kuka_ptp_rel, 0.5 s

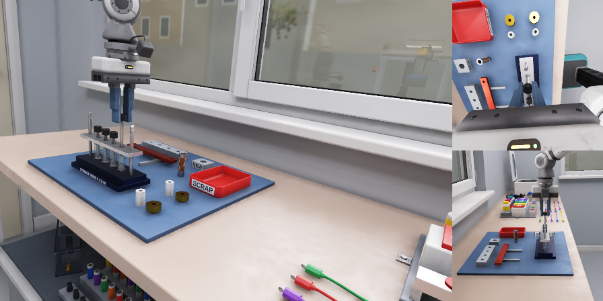R joints 36 16 106 0 57 -125, 448 -282 165, 1 0 -100, -100 2 -1, 17. Torso joints 429. Base. Camera 68 -847 284, 78 57 -26, 61 -79 10

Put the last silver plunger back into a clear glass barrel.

PTP_REL {A1 0.00, A2 2.75, A3 2.97, A4 0.02, A5 -5.75, A6 -0.02}
GRIP(10.8)
